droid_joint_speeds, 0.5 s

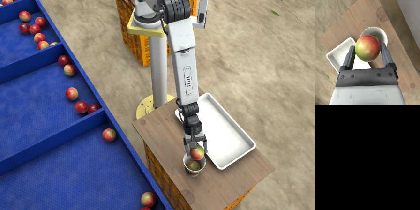R joints -31 62 95 0 -10 -166, 585 290 162, 47 29 -84, 34 -93 -13, 57. Camera 1019 265 1151, -52 -14 -84, -22 98 -3

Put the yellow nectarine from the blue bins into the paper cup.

[0.02, 0.20, -0.19, -0.05, -0.01, 0.04, 0.18]
